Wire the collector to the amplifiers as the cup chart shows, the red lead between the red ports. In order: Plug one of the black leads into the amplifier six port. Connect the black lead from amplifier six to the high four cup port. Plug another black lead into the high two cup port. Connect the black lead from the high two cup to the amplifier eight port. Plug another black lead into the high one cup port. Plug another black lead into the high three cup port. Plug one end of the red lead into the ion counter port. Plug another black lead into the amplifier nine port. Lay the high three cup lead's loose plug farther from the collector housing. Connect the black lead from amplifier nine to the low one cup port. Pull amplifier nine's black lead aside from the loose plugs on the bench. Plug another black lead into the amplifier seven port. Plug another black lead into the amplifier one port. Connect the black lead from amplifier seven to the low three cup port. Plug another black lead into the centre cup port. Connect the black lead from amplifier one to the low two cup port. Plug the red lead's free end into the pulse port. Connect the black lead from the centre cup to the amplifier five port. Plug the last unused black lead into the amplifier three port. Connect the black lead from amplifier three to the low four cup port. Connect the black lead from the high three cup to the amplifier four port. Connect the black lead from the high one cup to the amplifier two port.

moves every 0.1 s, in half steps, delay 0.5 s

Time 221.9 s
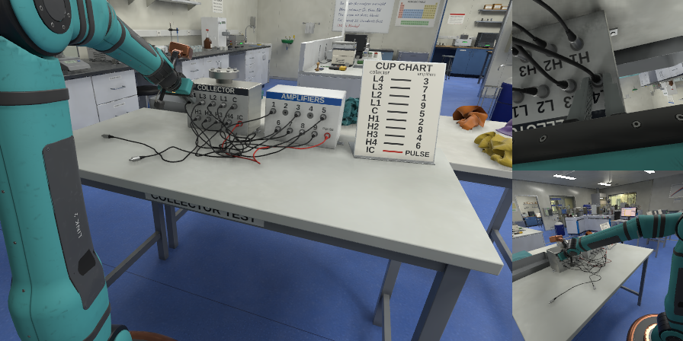C525 R442565530527559576406500534022

R485462463496476500500
R483464462495466501500
R483468462495460501504
R481470461497458501500
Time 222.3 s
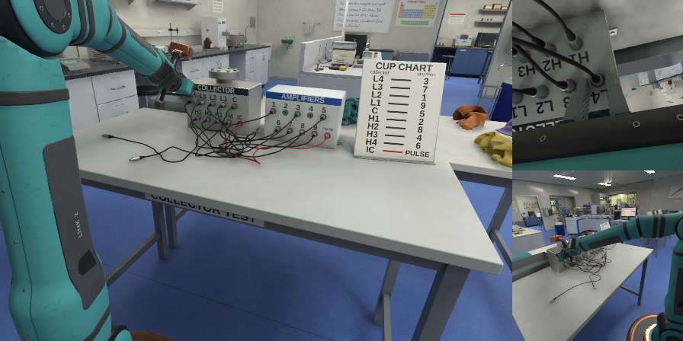C525 R442565530526559576406500533022

R480474458496456500500
R478478455496454500500
R478486450495448501500
R476494442495442501500
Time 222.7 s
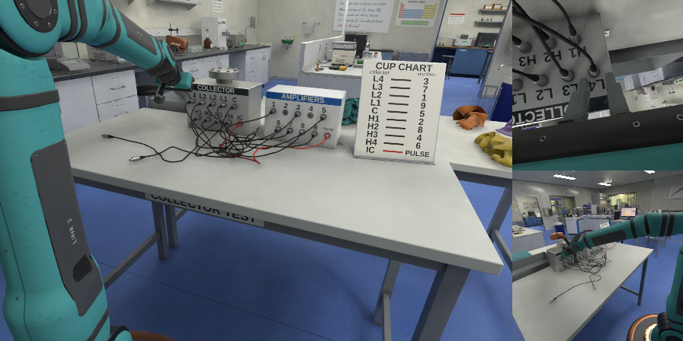C525 R439559524512562578401500515027

R476502437496434500500
R476508435496432500500
R476514435497430498500
R478518434497430498500
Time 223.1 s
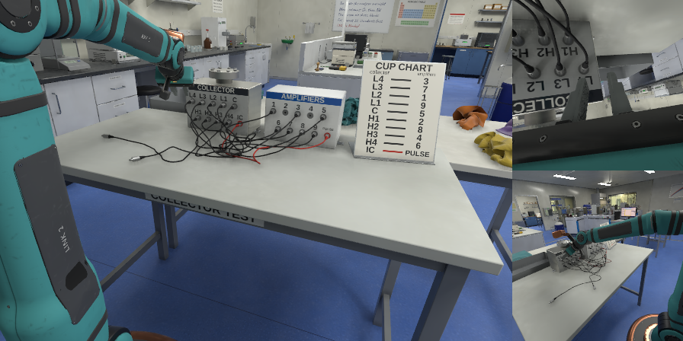C525 R436555517495564577400501492026

R479520432497428498500
R482520432496428500500
R482520432496428500500
R485520431496430500500
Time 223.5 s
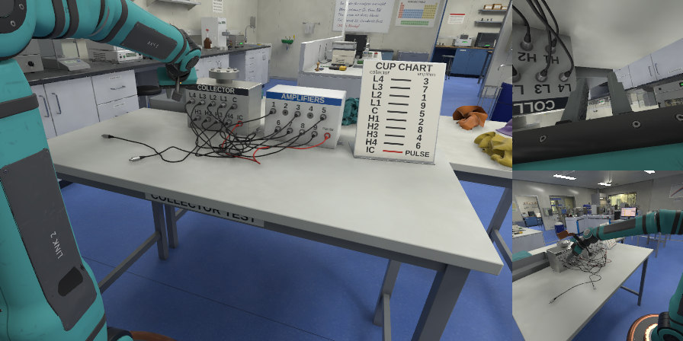C525 R432556507467566568410501456026

R486520429497430498500
R487520427497430501500
R488520426497430501500
R488520426497430501500
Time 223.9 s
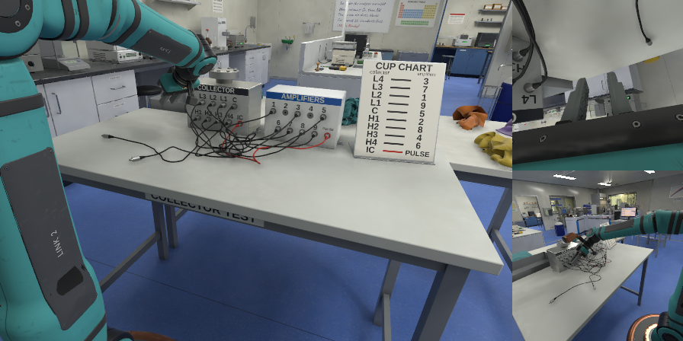C525 R428560494441567545440502420026

R490522427497428501500
R491522425496428502500
R492528423496428502500
R491534425495430501500
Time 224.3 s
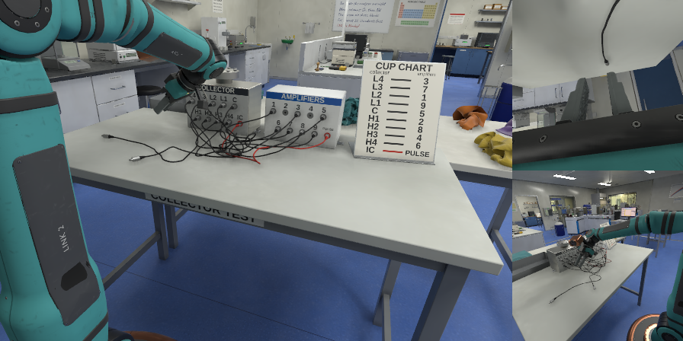C525 R426563484429567521473502404026

R491544432495432501500
R491550441495436501500
R493550457495450501500
R492546470496464500500
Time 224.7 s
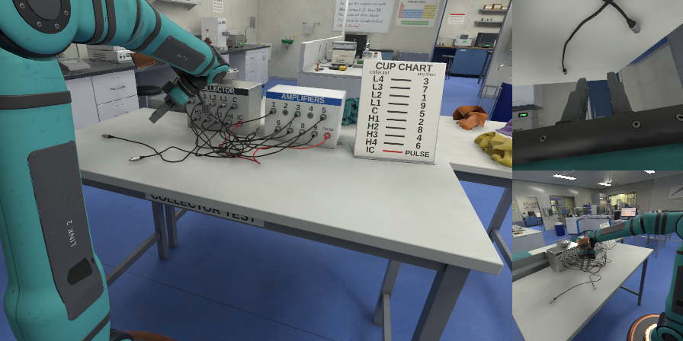C525 R424567471426567491514502401026

R494532483497480498500
R496518491498490499500
hold
hold
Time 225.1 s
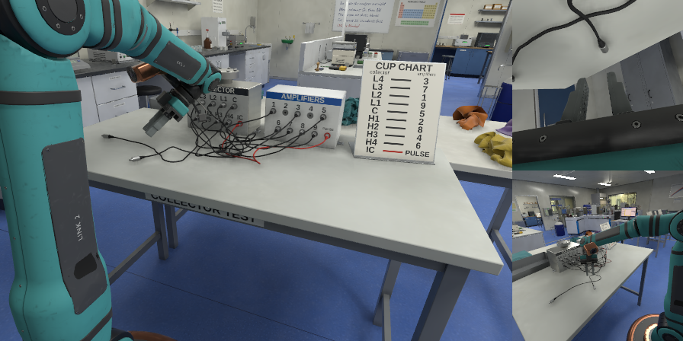C525 R422574461434565462551502414026

hold
R488510488498498499500
R475522479497498501500
R471532474
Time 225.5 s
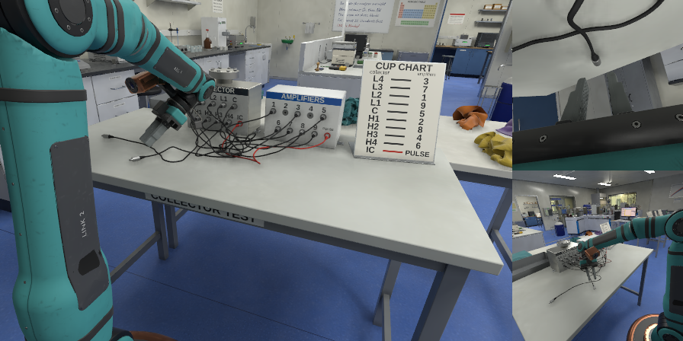C525 R421580458439565453561501421026

R475536476
R483536485
R490530489
R496520495
R499510497
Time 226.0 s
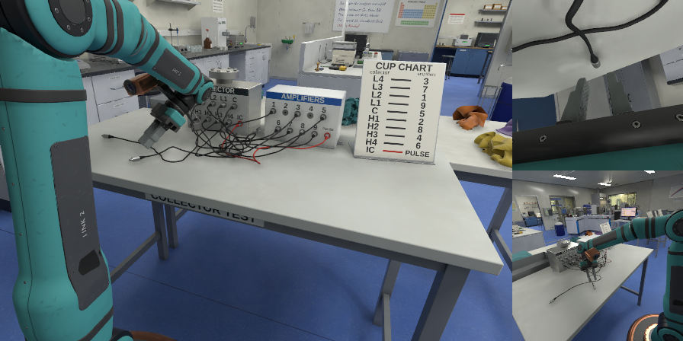C525 R419581456440564452562500422026

hold
hold
R499498497500500500473
hold
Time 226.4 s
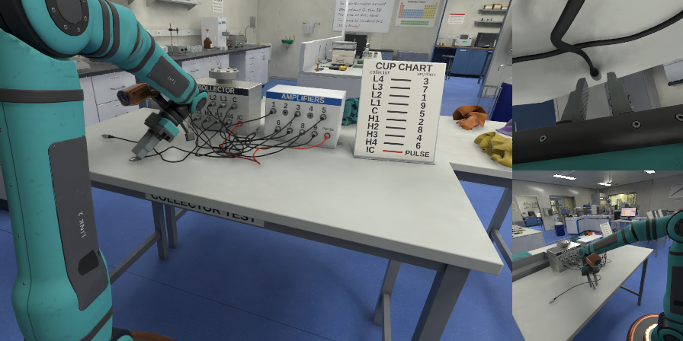C525 R415588454440564452562500422026

hold
hold
hold
hold
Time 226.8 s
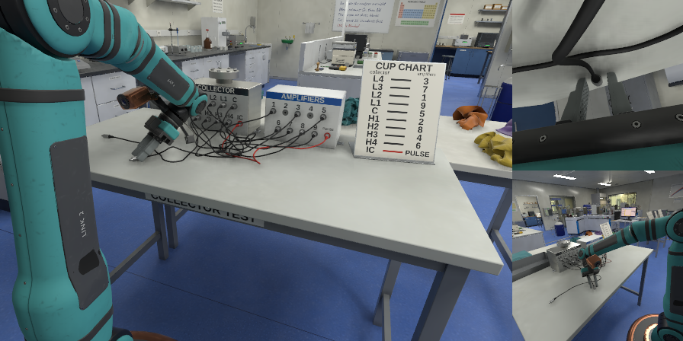C525 R415589453440564452562500422026

R504488498
R513476498500504500500
R537458501500516500500
R563446503500532500500
R590442504500548500500
R609446504503558499500
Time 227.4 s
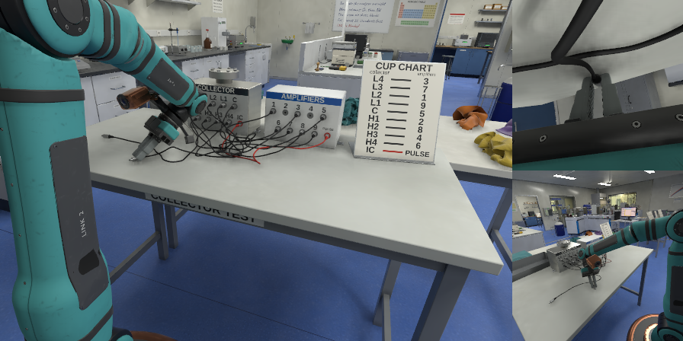C525 R415589453440564452562500422012

R617454506501564498500
R619458507501566498500
R619462507500568500500
R618466509500568500500
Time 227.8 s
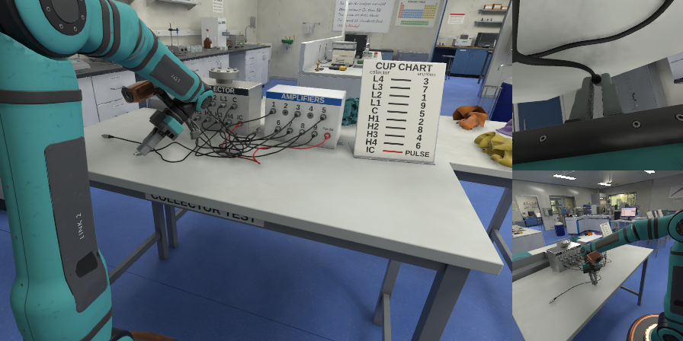C525 R420584454436564457556499417012

R616466508501570498500
R613468509501570498500
R613468509501570498500
R612470510501570498500
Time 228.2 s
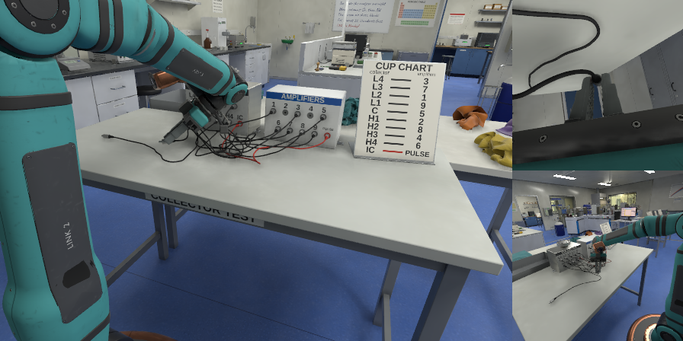C525 R440575455425564483522500402012

R612468510501570498500
R613468509501570498500
R616466508501570498500
R617466506501570498500
